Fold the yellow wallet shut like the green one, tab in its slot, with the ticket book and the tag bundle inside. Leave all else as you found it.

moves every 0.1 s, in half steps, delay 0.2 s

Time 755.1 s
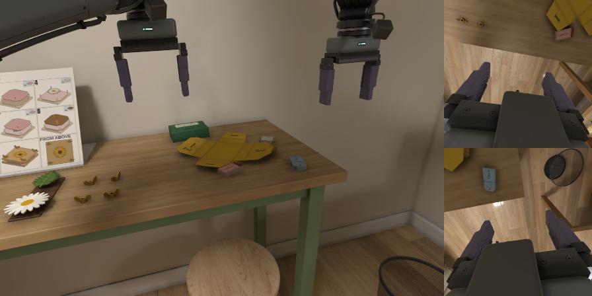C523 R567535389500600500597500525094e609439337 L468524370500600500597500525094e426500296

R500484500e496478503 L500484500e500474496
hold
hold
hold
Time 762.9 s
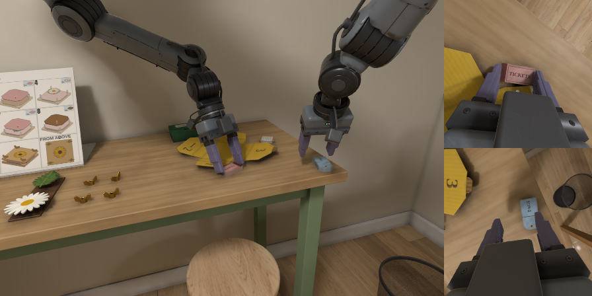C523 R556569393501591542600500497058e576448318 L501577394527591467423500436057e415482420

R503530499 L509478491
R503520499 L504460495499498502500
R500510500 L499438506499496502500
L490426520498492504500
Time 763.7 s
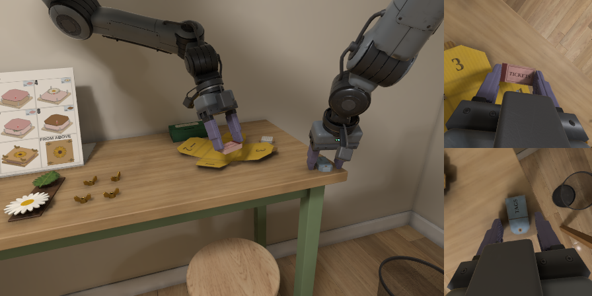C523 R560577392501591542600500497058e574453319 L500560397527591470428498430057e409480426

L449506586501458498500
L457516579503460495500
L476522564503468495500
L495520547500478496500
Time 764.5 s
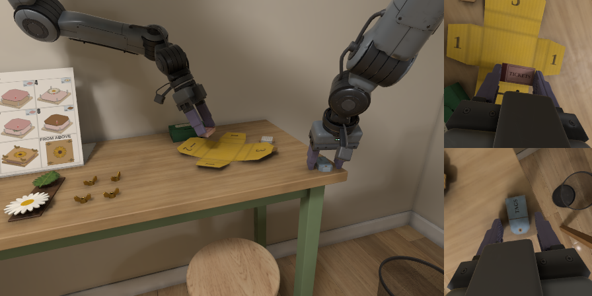C523 R560577393501591542600500497058e574453319 L485561426540591485467499406057e384480431

hold
hold
L501500498
hold
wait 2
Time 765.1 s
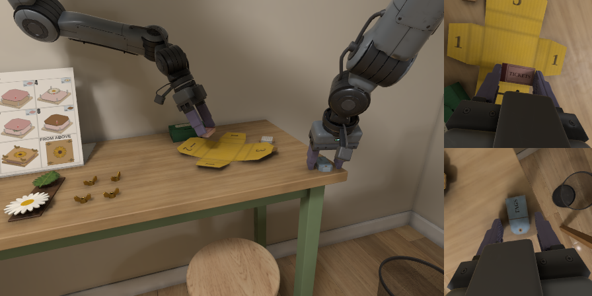C523 R560577393501591542600500497058e574453319 L485561426540591486467499406057e384480431

R500500500500500500470 L508510497
L516524494
L521538493
L519546494
L515546496503500499500
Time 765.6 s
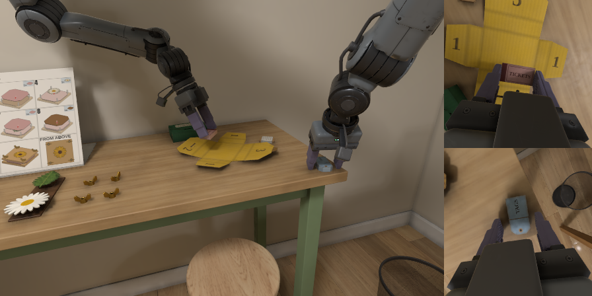C523 R560577393501591542600500497058e574454319 L487564425540591486467499406057e387481430

L510540498
L504530497
R500496500 L501520498
R496476503500498500492
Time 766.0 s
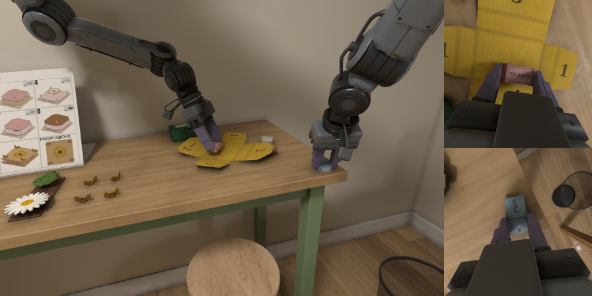C523 R560577392501591542600500497033e574453319 L490574424540591486467500406057e392483427

R492450507502492501500 L502502501
R477430520505476504500
R456424534505460507500
R435440551505448507500
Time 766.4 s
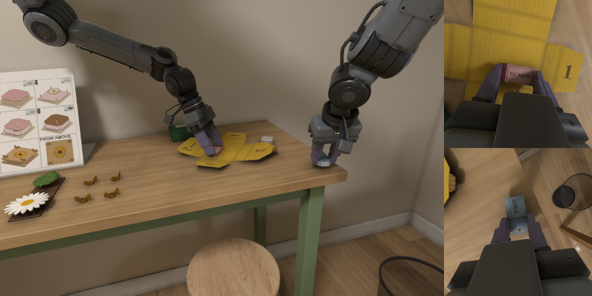C523 R559572393500590543600500500033e576450318 L490576424540591487467500406057e393483426

R422460560506440505500
R414478567505438504500e497526556
R410490570502438501500e490540575
R407500572501438498500e482548591
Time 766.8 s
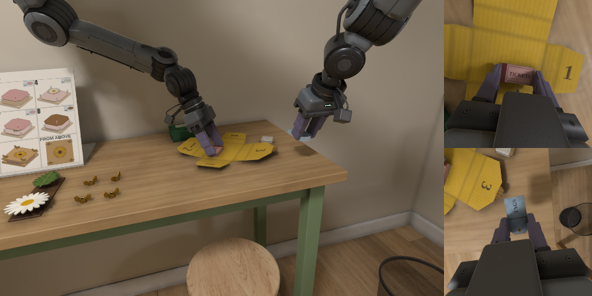C523 R546559403480588543593504536033e578446321 L491576424540591487467501406057e394483426

R402508572499438497500
R406512570498440495500
R414516567497444492500
R430516553498452490500
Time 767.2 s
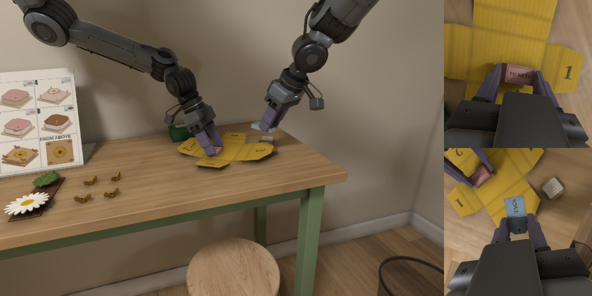C523 R525558419463588530566503575033e574456340 L491576424540591487467501406057e393484426

R448512537502464492500
R475508519502482496500
hold
R502500501500500500500
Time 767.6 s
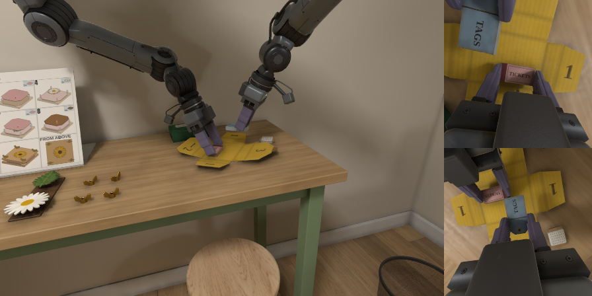C523 R510561431460590515535500594033e565462361 L490576424540591487467501406057e393484426

hold
L499500502500500500511
hold
L501498503
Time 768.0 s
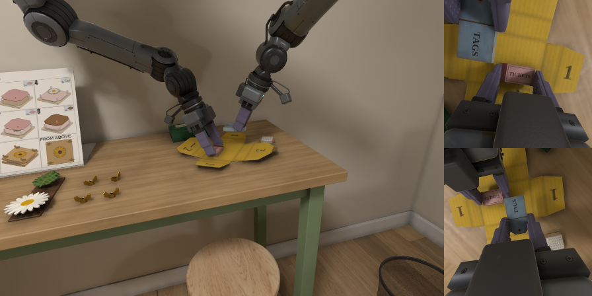C523 R509562431460590514533500595033e564462363 L491576424540591487467501406057e393484426

hold
hold
hold
L500498500
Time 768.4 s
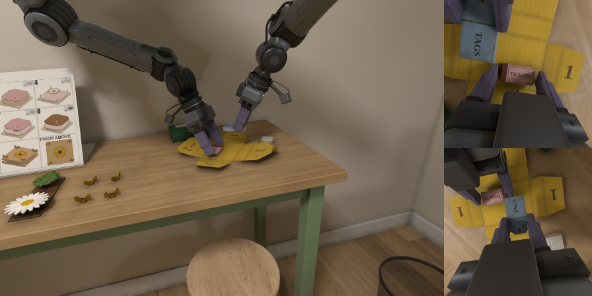C523 R509562431460590514533500594033e564462363 L491576425540591487467501406068e394483426

L500488500
L498474499
L498466495
R498502499 L497464488503500499467
R495508502 L490466471506500496500
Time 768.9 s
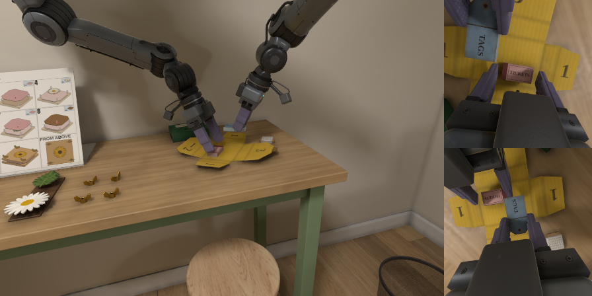C523 R509562431460590514533500594033e564462363 L490572424540591487467501406068e392483427

R488518503 L483468452509502495500e460502496
R483528503 L477480438511500496500e461506490
R485534504 L477494433511500496500
R485538504 L477512429511500496500
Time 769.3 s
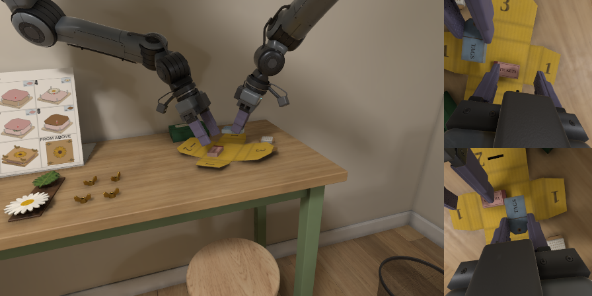C523 R507565432460590514533500594033e563463364 L488565417542590492467507406055e385483427

R488538503 L480526437511500496500
R492534503 L485538453511500496500
R496526503501502498500 L490544471508500497500
R497518501 L495538487505500498500
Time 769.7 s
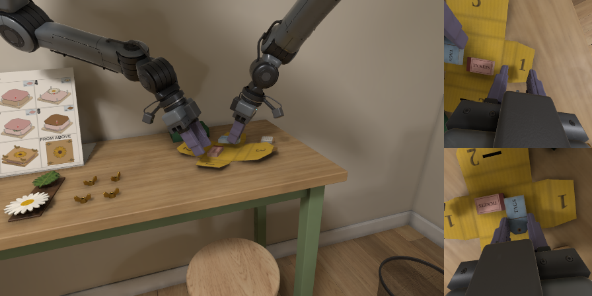C523 R504573433460590514533500595033e558467366 L483568402544590499467515407035e378486422

R500514500 L498528499504500497500
L501514503
L501504503
hold
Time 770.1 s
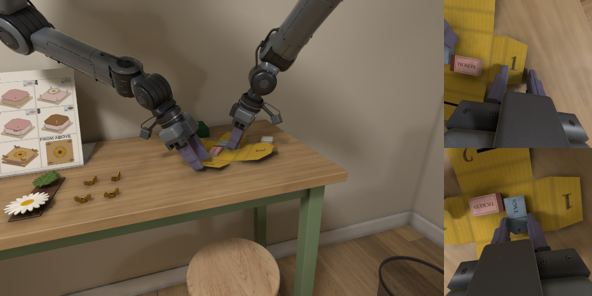C523 R504577433460591514534500594033e555470367 L482576400546589502468519407035e378488419

R501500498
R500500500500500500511
R500500500 L500500500
hold
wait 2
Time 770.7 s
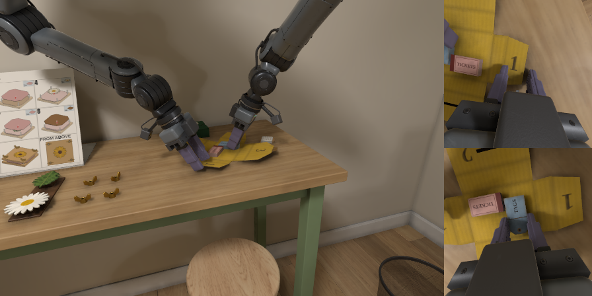C523 R504577433460591514534500594033e555470367 L482576400546589502468519407035e379488419

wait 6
R500504500
R500508500 L502500501
R500510500 L504500506496500503500
R500512500 L505500513492500503500
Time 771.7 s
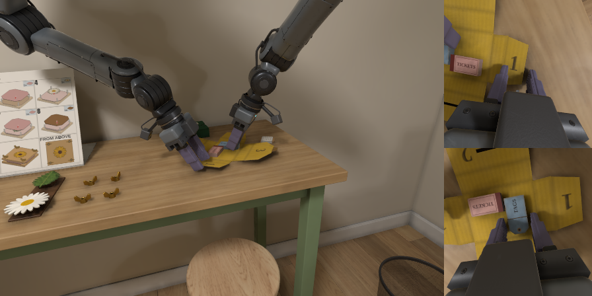C523 R504577433460591514534500594044e555470367 L482576400546589502468519407035e379488419

L506500516484500506500
L504498515475502510500
L506490516470500512500
L506486519471498510500
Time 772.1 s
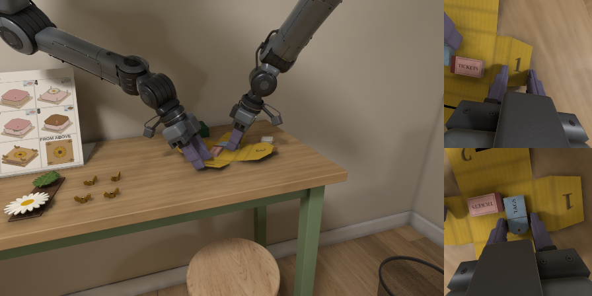C523 R504577433460591514534500594044e555470368 L483576402544590496467512406035e380487419

L506482521477498506500
L506480523487500505500
L508476529
L509474531505500498500
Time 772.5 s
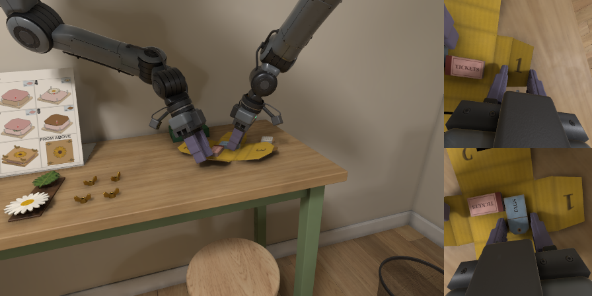C523 R504577433460591514534500594044e554470368 L484573404537590477467489406036e386487421

L509476531511500496500
L512478535513498495500e497488519
L511484537513498495500
L511490537513500495500
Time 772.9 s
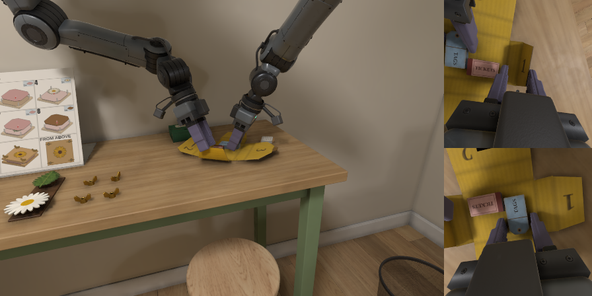C523 R504577433460591514534500594044e554470368 L487568411537590478466491406035e388485425

L512502535
L513510537
L510516534
L507520526
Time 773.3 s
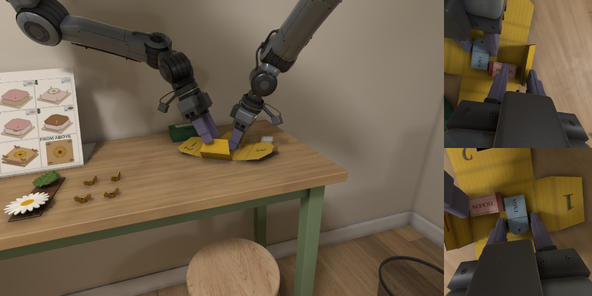C523 R504577433460591514534500594044e554470368 L489566419540591486466500406035e388483428

L504522515
L499520506
L497518501
L496516498
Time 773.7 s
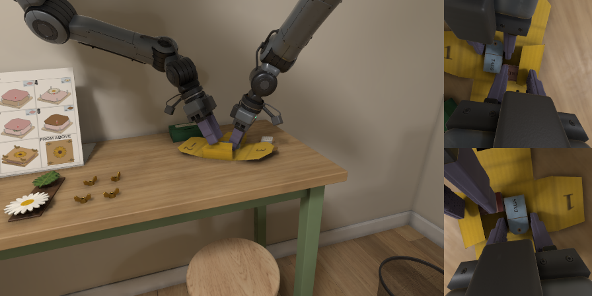C523 R504577433460591514534500594044e554470368 L492570425540591486466500406035e393482428

L496510498
hold
L496508498
hold
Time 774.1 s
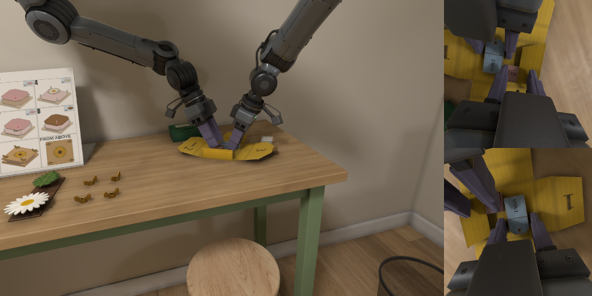C523 R504577433460591514534500594044e554470368 L492572425540590485466500406035e393482428

hold
L497502496
R497510496 L497498496502502501500
R498494499498500499500 L498498495
R501474507497500501520 L496500494
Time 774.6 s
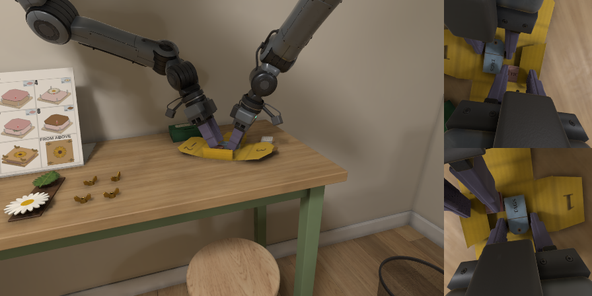C523 R504577433460591514534500594044e554470368 L492572425540591485466500406035e393482428

R510458529497500501500 L497504496
R522456551497500501500e501472538 L500510500
R526468566496500503500 L499514502
R529488568495500502500 L500518500
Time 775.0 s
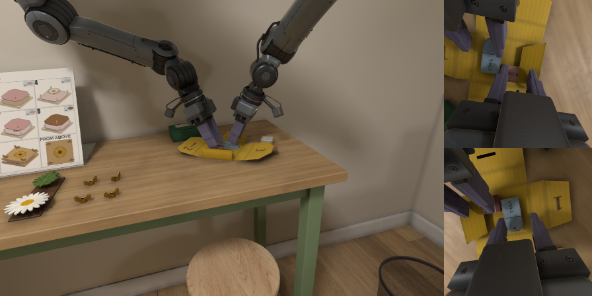C523 R506571438460591513534502594045e556468370 L491572424540591485466500406035e393482428

R523514558495500502500
R519534543495502502500
R511538519
R504532502498500499500
